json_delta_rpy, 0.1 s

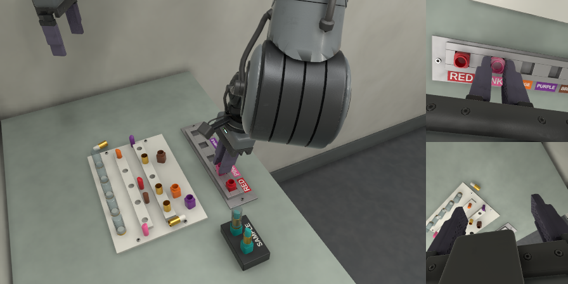R 534 22 264, 0 0 -100, 0 -100 0, 94. L 161 174 45, 25 5 -97, 52 -85 9, 19. Base. Camera 108 760 668, 9 -72 -69, -99 -11 -1

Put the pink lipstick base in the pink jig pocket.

{"left": {"position": {"x": -0.1, "y": -1.1, "z": -2.1}, "rotation": {"roll": 0.5, "pitch": -0.3, "yaw": -0.4}, "grip": 0.00}}
